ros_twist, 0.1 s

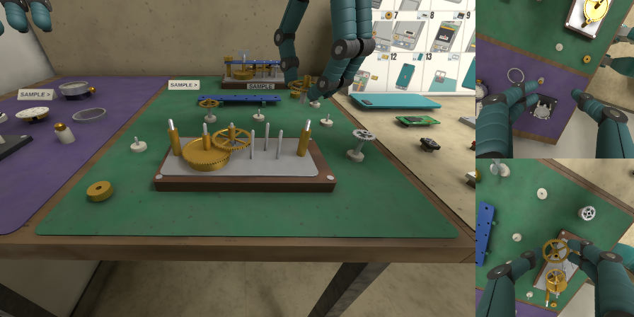R 447 -85 94, 0 0 -100, -88 -47 0, 36, tips 0 -27 146, 12 27 146, -12 27 146. L 423 222 162, -1 -1 -100, -96 -29 1, 51, tips 0 34 146, 12 -33 147, -12 -34 147. Base. Head 0 37. Camera 188 0 166, 80 0 -60, 0 -100 0

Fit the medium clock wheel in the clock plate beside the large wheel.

right_twist: {linear: {x: -0.118, y: 0.133, z: 0.014}, angular: {x: -0.01, y: -0.02, z: -1.18}}
right_gripper: {position: 0.034}
right_thumb: {thumb_x: 0.000, thumb_y: 0.000, thumb_z: 0.000}
right_index: {index_x: 0.000, index_y: 0.000, index_z: 0.000}
right_middle: {middle_x: 0.000, middle_y: 0.000, middle_z: 0.000}
left_twist: {linear: {x: 0.000, y: 0.000, z: 0.000}, angular: {x: 0.00, y: 0.00, z: 0.00}}
left_gripper: {position: 0.051}
left_thumb: {thumb_x: 0.000, thumb_y: 0.000, thumb_z: 0.000}
left_index: {index_x: 0.000, index_y: 0.000, index_z: 0.000}
left_middle: {middle_x: 0.000, middle_y: 0.000, middle_z: 0.000}
cmd_vel: {linear: {x: 0.000, y: 0.000}, angular: {z: 0.00}}
head: {pan: 0.00, tilt: 0.00}
